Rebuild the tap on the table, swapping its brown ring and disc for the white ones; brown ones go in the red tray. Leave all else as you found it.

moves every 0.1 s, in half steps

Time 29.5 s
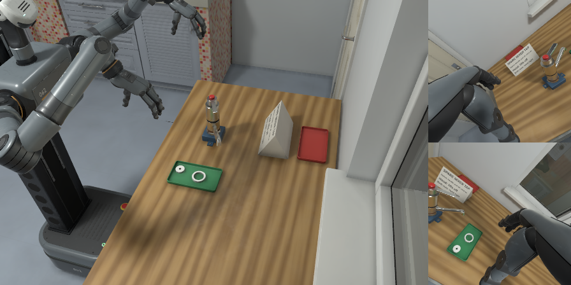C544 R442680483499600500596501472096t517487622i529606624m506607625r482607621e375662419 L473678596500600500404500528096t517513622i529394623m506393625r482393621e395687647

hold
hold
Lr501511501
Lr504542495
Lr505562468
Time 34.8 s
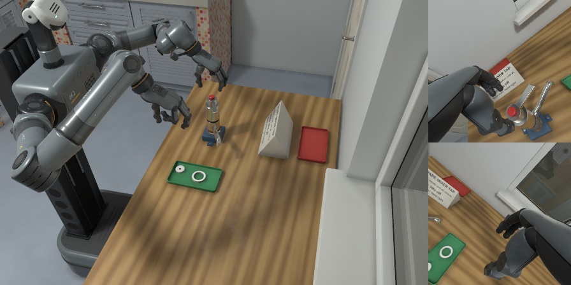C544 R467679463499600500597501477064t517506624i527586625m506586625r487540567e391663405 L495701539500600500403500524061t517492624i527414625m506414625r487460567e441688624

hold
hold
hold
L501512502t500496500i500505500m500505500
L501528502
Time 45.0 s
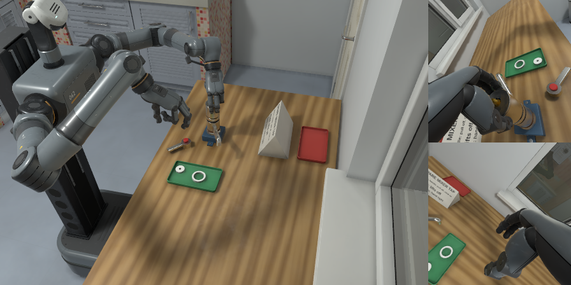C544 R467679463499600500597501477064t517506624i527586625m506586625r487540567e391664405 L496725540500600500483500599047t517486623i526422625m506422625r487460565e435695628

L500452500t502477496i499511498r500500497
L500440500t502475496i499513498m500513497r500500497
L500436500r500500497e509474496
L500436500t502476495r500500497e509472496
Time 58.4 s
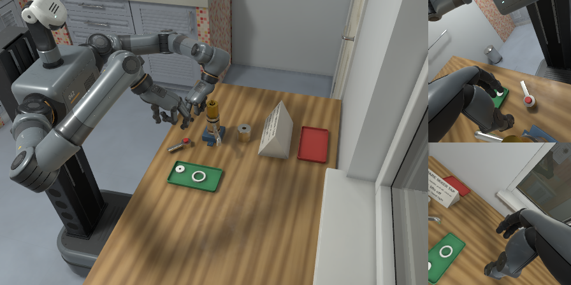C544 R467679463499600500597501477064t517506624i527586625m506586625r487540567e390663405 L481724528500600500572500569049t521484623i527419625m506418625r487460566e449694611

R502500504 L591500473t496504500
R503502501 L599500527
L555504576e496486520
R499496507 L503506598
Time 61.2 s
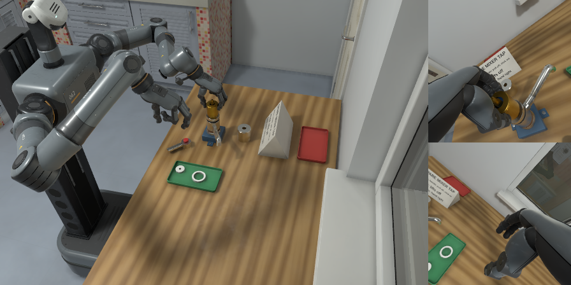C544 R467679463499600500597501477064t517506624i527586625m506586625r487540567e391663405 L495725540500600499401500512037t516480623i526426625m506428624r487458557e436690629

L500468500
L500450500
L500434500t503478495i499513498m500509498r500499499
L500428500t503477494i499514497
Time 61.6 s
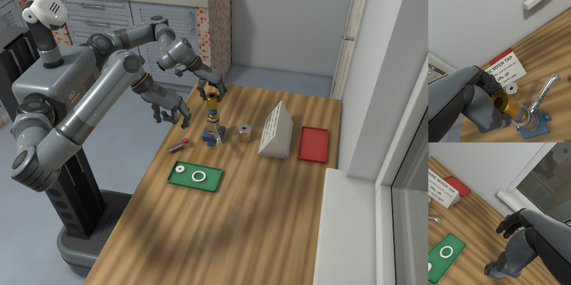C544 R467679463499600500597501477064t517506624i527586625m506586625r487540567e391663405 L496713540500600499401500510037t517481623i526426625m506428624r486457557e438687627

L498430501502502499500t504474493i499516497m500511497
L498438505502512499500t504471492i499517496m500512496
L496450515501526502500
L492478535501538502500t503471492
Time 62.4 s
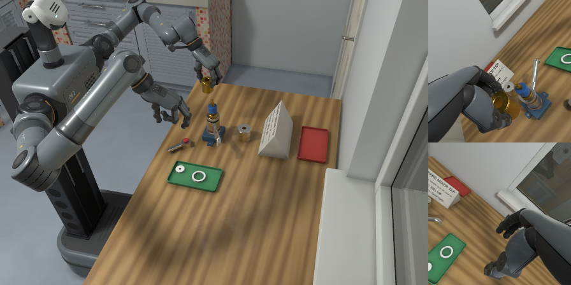C544 R467679463499600500597501477064t517506624i527586625m506586625r487540567e391663405 L492708556500600500417500556037t517480623i526426625m506428624r486457556e417672642

L481572573500562500500
L487580561500562500500
L490590551500560500500
L494598540500560500500
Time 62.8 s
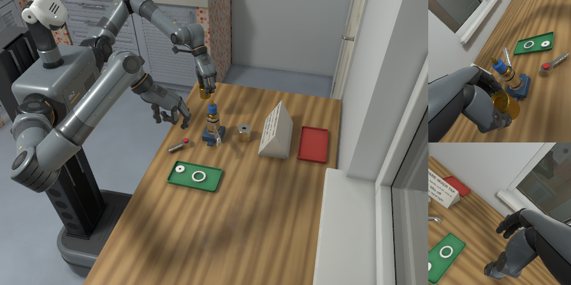C544 R467679463499600500597501477064t517506624i527586625m506586625r487540567e391663405 L488726570500600500450500586037t517480623i526426625m506428624r486457556e407662643

L495602531500558500500
L493600519500556500500
L496594511500552500500e533592496
L499578503502542499500
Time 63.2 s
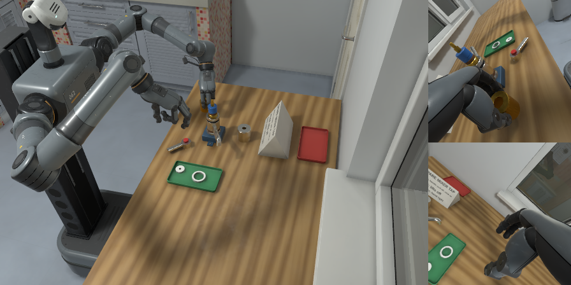C544 R467679463499600500597501477064t517506624i527586625m506586625r487540567e391663405 L487750575499600500493500600037t517480623i526426625m506428624r486457556e414682644

L500558500501528497500
L498536501502516499500
L498520501
L500508500500500500500
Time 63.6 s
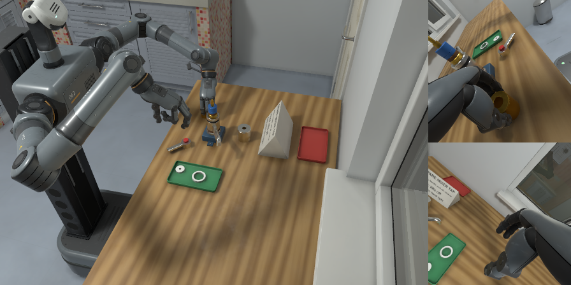C544 R467679463499600500597501477064t517506624i527586625m506586625r487540567e391663405 L487757574500600500503500600036t517481623i526426625m506428624r486457556e417690642

hold
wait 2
Lt501485497i499509498m500506498
L498502501t500501500i500501500m500501500
Li500499500m500499500
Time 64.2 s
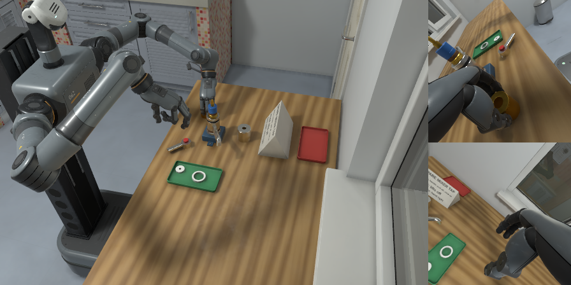C544 R467679463499600500597501477064t517506624i527586625m506586625r487540567e391663405 L487757574500600500503500600039t517483623i526426625m506428624r486457556e417690642

L501500502t500501500i500498500m500498500
L501498502t500501500i500498500m500498500
L500494500t500502500i500497500m500497500
L500480500t500505500i500495500m500494500r500501504
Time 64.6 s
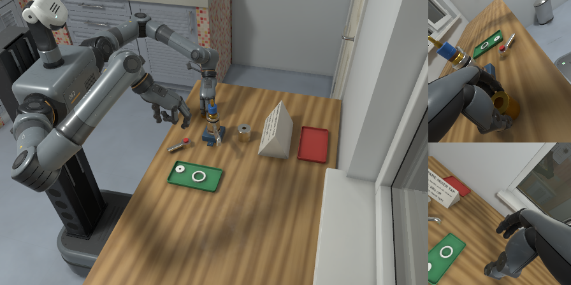C544 R467679463499600500597501477064t517506624i527586625m506586625r487540567e391663405 L487756575500600500503500600044t517485624i526422625m506424624r486457556e417690642

L500462500t500503500i500497500r500503506
L499438498500494500500r500503507
R500500500 L498416496500490500500r500501505
L499400489500484500500r500500504
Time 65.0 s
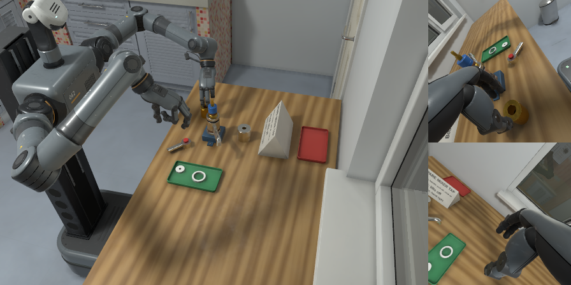C544 R467679463499600500597501477064t517506624i527586625m506586625r487540567e391663405 L487741574500600500497500600050t517487623i527420625m506420624r487460564e415683643

L502394481500478500500
L508396465500474500500r500500502e498452496
L512400450500474500500
L516414435498472501500
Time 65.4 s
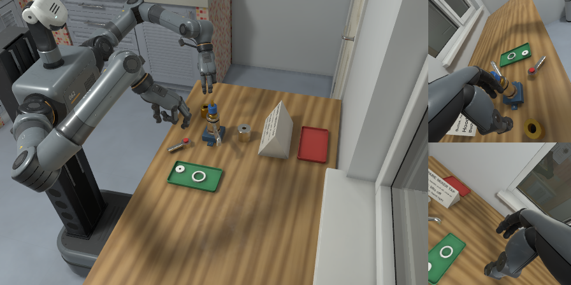C544 R467679463499600500597501477064t517506624i527586625m506586625r487540567e391664405 L489719566500600500478500598050t517487623i527420625m506420624r487460567e415673643

L519428423498472501500
L520444411500472500500
L521458407500474500500
L519484416500474500500
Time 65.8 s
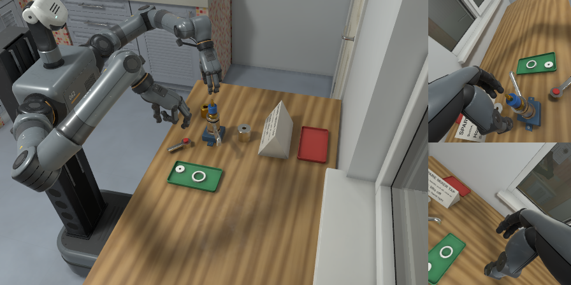C544 R467679463499600500597501477064t517506624i527586625m506586625r487540567e391664405 L494708547500600501459499591050t517487623i527420625m506420624r487460567e427679636

L514512436499476498500
L507548464497484499500
L503572488497490499500
L500574500
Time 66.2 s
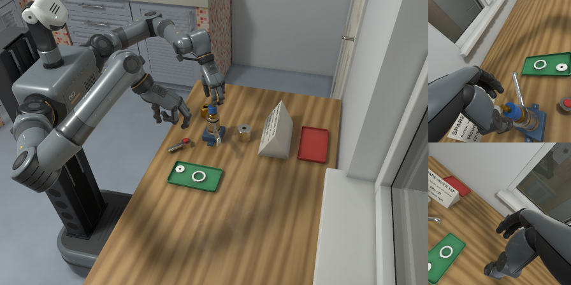C544 R467679463499600500597501477064t517506624i527586625m506586625r487540567e391664405 L495719540500600500449500586050t517487623i527420625m506420624r487460567e432684632

L501560502
L501540502500500500500
L500526500
L500514500
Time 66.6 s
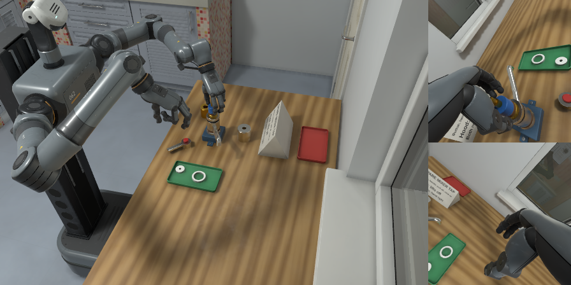C544 R467679463499600500597501477064t517506624i527586625m506586625r487540567e391664405 L496727540500600500449500586050t517487623i527420625m506420624r487460567e431688633

hold
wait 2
L500500500t500497500i500503500m500503500
L500504500t500495500i500505500m500505500
Lt500495500i499505500
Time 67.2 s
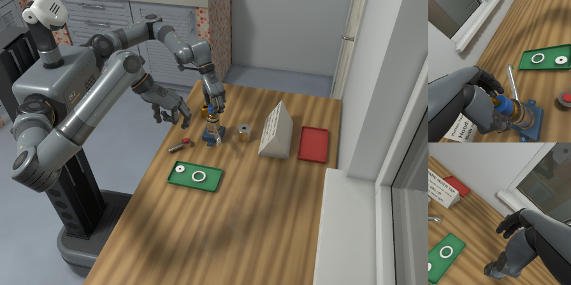C544 R467679463499600500597501477064t517506624i527586625m506586625r487540567e391664405 L496727540500600500449500586045t517485624i526423625m506423624r487460567e431688633

Lt500496500i499506500m500505500
Lt500496500i499506500m500505500
Lt500496500i499506500m500505500
Lt500496500i499506500m500505500
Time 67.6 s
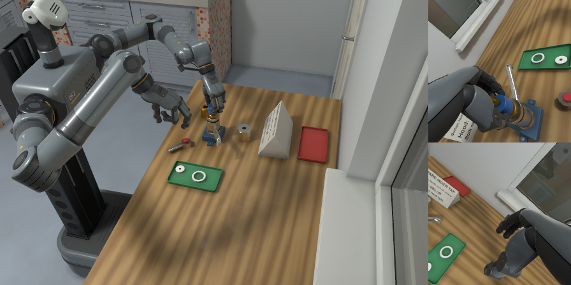C544 R467679463499600500597501477064t517506624i527586625m506586625r487540567e391664405 L496728540500600500449500586033t517480624i526430625m506429624r487460567e431688633

Lt500496500i499506500m500505500
Lt500501500i500501499m500505500
L500498500t500501500m500505500
L498488501t500495499i500505499m500501499
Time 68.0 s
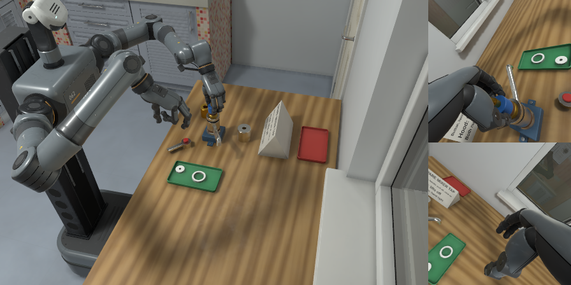C544 R467679463499600500597501477064t517506624i527586625m506586625r487540567e391664405 L496728540500600500449500586031t517480624i525432625m506434625r487460567e431688633

L498476501t501487498i499508499m500503499r500500498
L498466501t501484497i499509499m500504498r500500497
L500464504r500500497e502482499
L507474519i499510498m500506498r500500497e493476508
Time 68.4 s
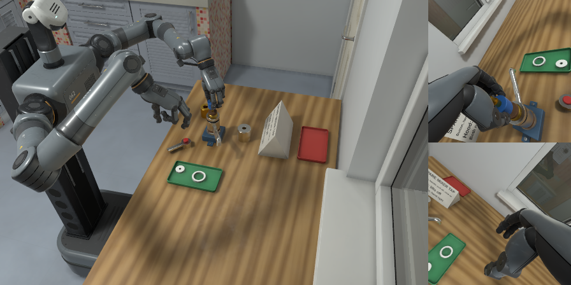C544 R467679463499600500597501477064t517506624i527586625m506586625r487540567e391663405 L495722540500600500449500586028t516478624i525433625m506433624r487460564e431686633

L513486538500502500500t502486497i499510497r500500497e484478514
L517514560t502485497r500500497
L522538576500502500500r500500497
L524554586500502500500t503484497r500500497
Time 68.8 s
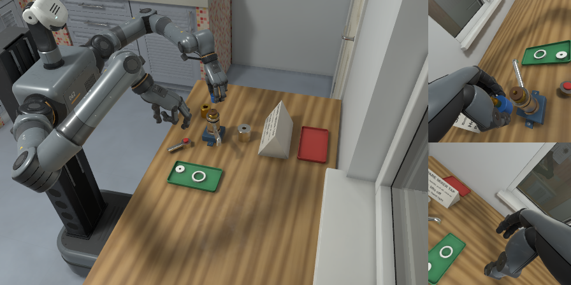C544 R467679463499600500597501477064t517506624i527586625m506586625r487540567e391664405 L499724552500600500450500587027t516478624i525434625m506434624r487460560e426682637

L526560589500502500500
L526564589t503482496i499510497m500507497r500499498
L526564589500502500500i499511497
L526564589t503481495r500499499
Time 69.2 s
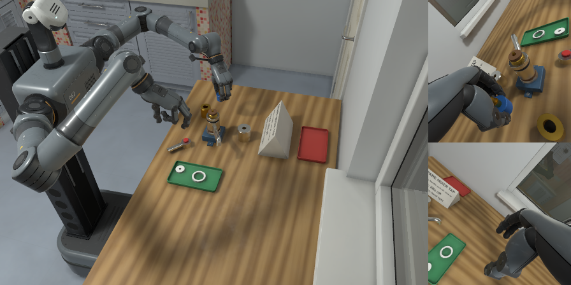C544 R467679463499600500597501477064t517506624i527586625m506586625r487540567e391664405 L504737572500600500452500587027t516478624i525434625m506434624r487459557e420682641

L525566588502502499500t503480495i499512497r500498499
L524570579
L520574568500502500500
L513568542
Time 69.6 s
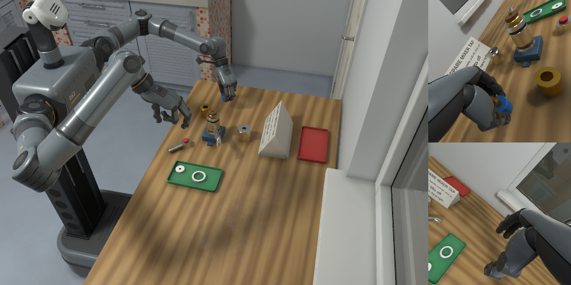C544 R467679463499600500597501477064t517506624i527586625m506586625r487540567e391664405 L509753589500600499453500588027t517477624i525433625m506434624r486457556e418688642

L507558521e504524494
L502540508e505512496
L498522501
L499508498502500499500
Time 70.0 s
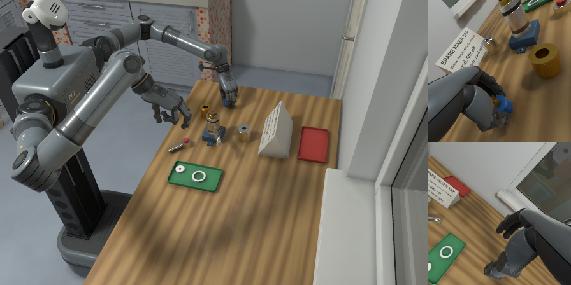C544 R467679463499600500597501477064t517506624i527586625m506586625r487540567e391664405 L510762592500600500453500588027t516477624i525434625m506434624r486457556e419692641

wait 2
Lt502485497i499509498m500506498
L498502501t501495499i500503499m500502499
L498500501t500501500i500499500m500499500
L499496498t500501500i500499500m500499500
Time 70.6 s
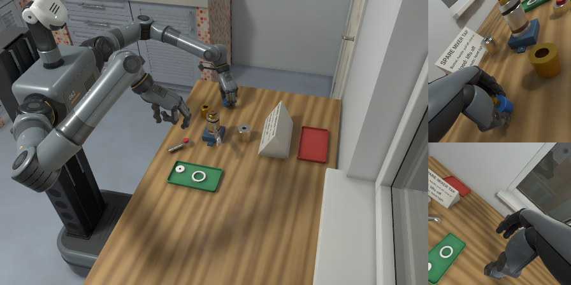C544 R467679463499600500597501477064t517506624i527586625m506586625r487540567e391664405 L510762592500600500453500588029t516478624i525432625m506433624r486457556e419692641

L499482498t500502500i500498500m500498500
L500464500t500502500i500498500m500498500
L500440500t500505500i501494500m500494500r500501502
L498422496t500504500i501493500m500494500r500501505
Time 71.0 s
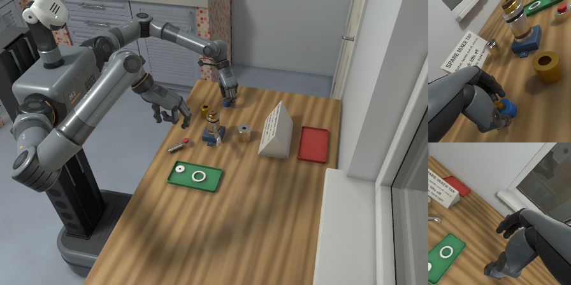C544 R467679463499600500597501477064t517506624i527586625m506586625r487540567e391664405 L510754592500600500453500588035t516481624i526429625m506430625r486457557e419688641

L495412485500498500500t501501500i500495499r500502506
L490414469500494500500t501499500r500502506
L483426444500490500500r500501505
L477438422498488501500t500499500i500501500
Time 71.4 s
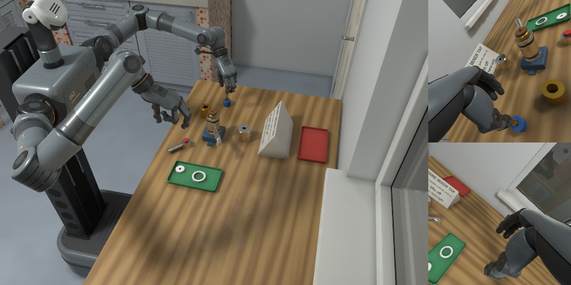C544 R467679463499600500597501477064t517506624i527586625m506586625r487540567e391664405 L509738587501600500450500587041t517483624i526424624m506425625r487460564e417680642

L473450409498486501500r500500502
L471458403501486502500
L470462402500486500500e523496487
L471466403500486500500e528504485
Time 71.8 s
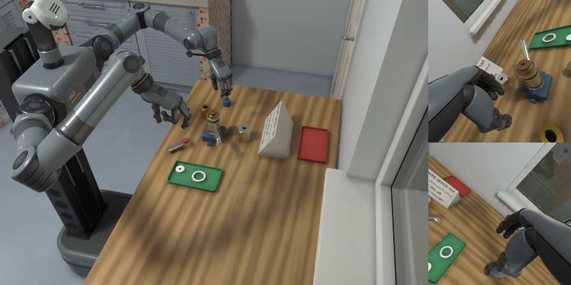C544 R467679463499600500597501477064t517506624i527586625m506586625r487540567e391664405 L502727564500600501441500580040t517482624i526425625m506425625r487460566e420678641

L471470403498486501500
L471476405498486501500
L476494421500488500500
L482514438500488500500
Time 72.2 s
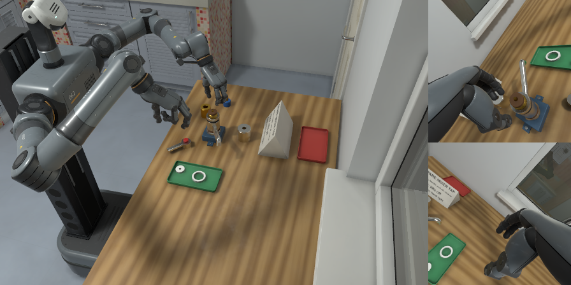C544 R467679463499600500597501477064t517506624i527586625m506586625r487540567e391664405 L497722545500600501433499574040t517482624i526425625m506425625r487460566e429683636

L490532465
L497540488497496499500
L499536498
L498526501
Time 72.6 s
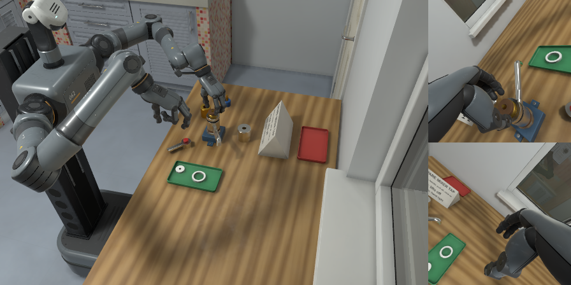C544 R467679463499600500597501477064t517506624i527586625m506586625r487540567e391664405 L496729540500600500430500571040t517482624i526425625m506425625r487460566e430688634

L500512500500500500500
L500504500
hold
hold
L500502500t500497500i500502500m500503500
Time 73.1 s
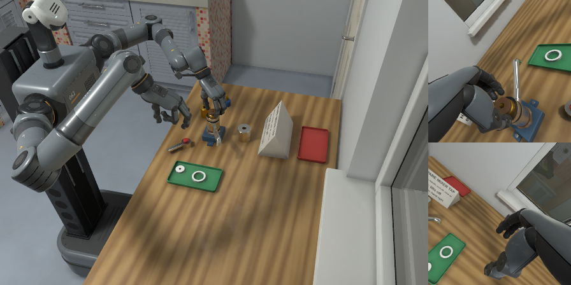C544 R467679463499600500597501477064t517506624i527586625m506586625r487540567e391664405 L496731540500600500430500571040t517482624i526425625m506425625r487460566e430689634

L500504500t500495500i500505500m500505500
Lt500495500m500505500
Lt500495500i500505500m500505500
Lt500501500i500505500m500505500
